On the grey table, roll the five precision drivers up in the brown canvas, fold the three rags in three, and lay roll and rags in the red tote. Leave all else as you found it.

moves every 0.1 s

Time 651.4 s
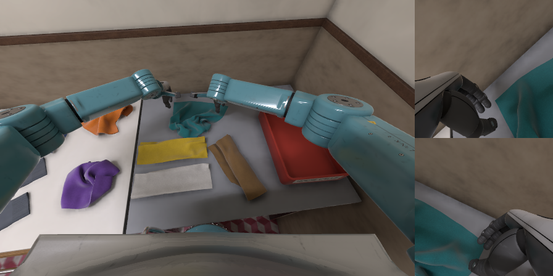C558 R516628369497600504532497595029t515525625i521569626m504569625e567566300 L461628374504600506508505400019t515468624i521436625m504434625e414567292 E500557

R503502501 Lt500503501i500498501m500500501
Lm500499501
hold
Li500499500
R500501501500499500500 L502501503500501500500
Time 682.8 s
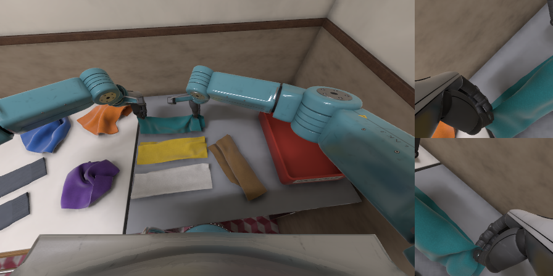C558 R491622353497599486491514599001t516541622i521556624m504558624e560563301 L440621349505599488505487401000t516458622i520444624m504442624e389559278 E500557

R500508508498500500500 L500508510498500500500
R500508507498500500500 L499509509498500500500
R499508506497500500500 L499509508497500500500
R499509507 L499510508497500500500
R499509507498500499500 L500510508498500499500
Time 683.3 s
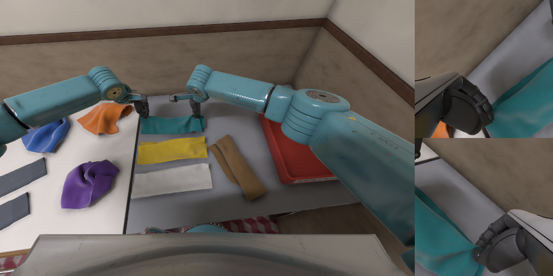C558 R491627357497598481491519598001t516541622i521556624m504558624e554564300 L440626354505598482505482402000t516458622i520444624m504442624e394561282 E500557

R500509506498500499500 L500510507498499500500
R500509505497500500500 L500510507498500500500
R500510506 L500511506497500500500
R499510505498500500500 L500511505497500500500
R500509504498500499500 L500510505498500500500
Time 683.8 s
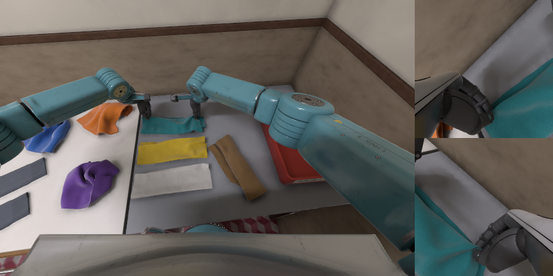C558 R491632359497597477491523597001t516541622i521556624m504558624e547565299 L439631357506597477506477403000t516458622i520444624m504442624e399564285 E500557

R500508503498500500500 L500510504499500500500
R500507502 L500508503499500500500
R501506502499500500500 L500506502499500500500
L500503501499500500500
hold
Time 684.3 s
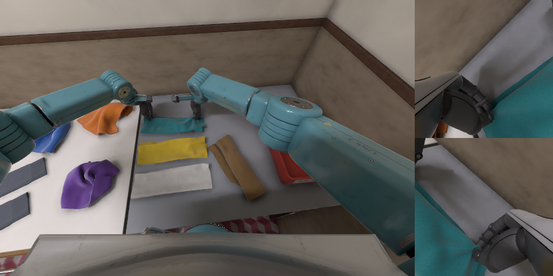C558 R491635361498596474491526596001t516541622i521556624m504558624e543565297 L440635359506597475505474404000t516458622i520444624m504442624e402565286 E500557

hold
hold
hold
R500500502 L500500504
R500500505 L499500507
R499500506 L500500508
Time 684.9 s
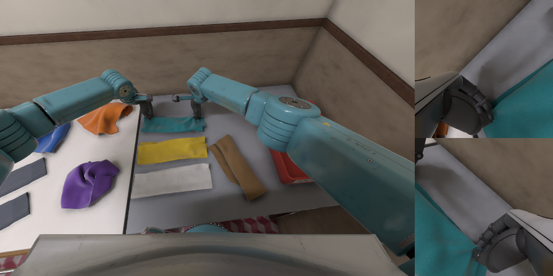C558 R491635362498596474491526596001t516541622i521556624m504558624e541564297 L439635360506597474505474404000t516458622i520444624m504442624e403565287 E500557

R499500505 L499500508e506496506
R499500505t499500500i500499500m500501500 L499499507t500501501i500501500m500499501
R500499505t499494502i500503501m500503501 L500499505t500507502i500496501m500496501
R499498504503500500500t499490502i500506501m500505501 L500499503503500500500t499511502i501493501m500495501
R500497504506500500500i500506501 L499497503506500500500i501494501
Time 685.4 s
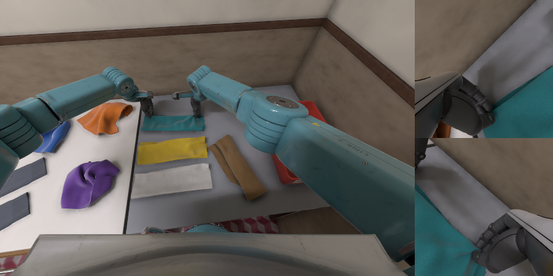C558 R490635364498597475491524597008t515537623i521559624m504560625e536563296 L439635364506597476505476403008t516463623i521441625m504439625e405564289 E500557

R501497504508500500500t500491501i500507501m500506500 L499496504508500501500t500509501i500493501m500495501
R500495503509500501500t500496500i500503500m500502500 L500495504509500501500t500504501i500497501m500497501
R499492504509500501500t500494500i500506500m500505500e522499506 L500493504509500500500t500506500i500494500m500495500
R499489505509500501500t500497500i500502500m500502500 L500489505509500500500t500502500i500498500m500498500
R499486506509500501500t500494500i500506500m500506500 L500485507510500500500t500506500i500495500m500495500
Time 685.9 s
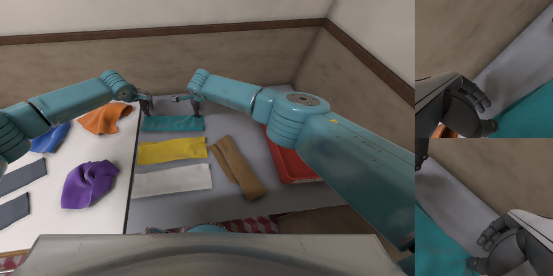C558 R490631367497600491491509599025t515527624i521567625m504567625e547564299 L439631367505600492505491401025t515473624i521433625m504433625e400564286 E500557

R499484507509500501500 L499483507510500500500i500496500
R499482509509500501500i500503500 L500482508509500501500
R499482509509500501500 L500482509508500501500
R500488506506500501500 L500488507506500500500
hold
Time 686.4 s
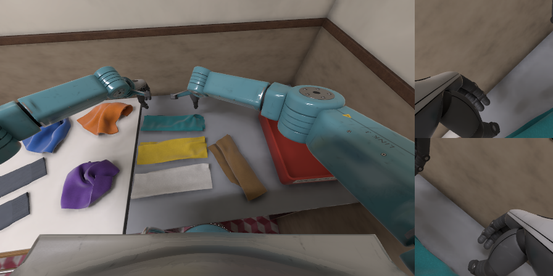C558 R490623372495600506491493599033t515523624i521571625m504571625e552562301 L439623371504600507505507400033t515477624i521429625m504430626e397563284 E500557

hold
hold
R500501497 L501502496m500499500
R500503493500501500500t500499500i500501500m500501500 L501503493499500500500
R500504489499502500500 L502504490499501500500
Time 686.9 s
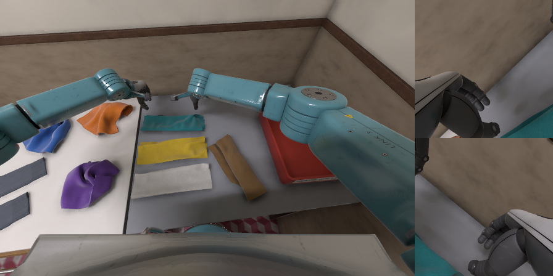C558 R490623370495600507491493599033t515523624i521571625m504571625e553562301 L439623370504600507505507400034t515477624i521429625m504429626e397563283 E500557

R499505487499502500500t500498500 L503505487499501500500t500501500i500499500m500499500
R498506485499502500500i500501500 L504506484499501500500
R499506483499502499500m500501500 L504506483499501500500i500498500m500499500
R499506482499502500500 L504506483499501500500t500501500i500499500e493499494
R499507482499502500500t500499500i500501500m500501500e505502500 L504507483499502500500t500501500i500499500m500499500
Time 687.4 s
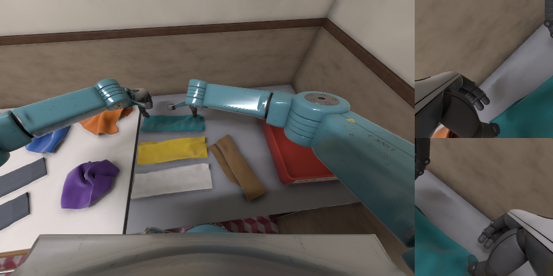C558 R489627361495600505496495600036t515521624i521572625m504573625e556565300 L441627361504600505503505400036t515478624i521427625m504428626e393564280 E500557

R499506484498502500500 L503506485
R499505486499502500500 L503505486498501500500
R499505489499502500500 L503505489
R500503492 L502504492499501500500
R499501495 L501502495
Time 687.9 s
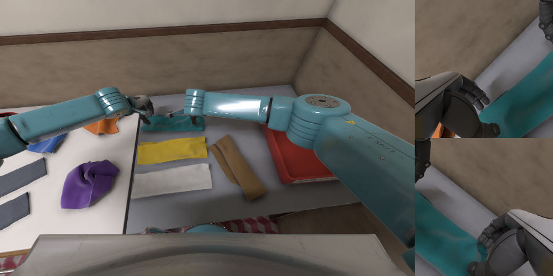C558 R489629355495600504499496600037t515521624i521573625m504573625e558566300 L442629355504600504501504400037t515479624i521427625m504427626e391565277 E500557

hold
hold
hold
R500502499 L500502499
R499504497 L500504498
R498507496500499500500 L501506497
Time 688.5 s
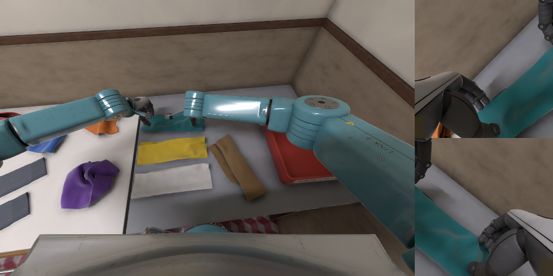C558 R489630354495600504498496600037t515521624i521573625m504573625e558567300 L443630354504600503501503400037t515479624i521427625m504427626e391565277 E500557

R498508496 L501507496
R499509496 L501509496500501500500
R499510497 L500510497
R499510498500499500500 L500510499
R500509499 L500509499
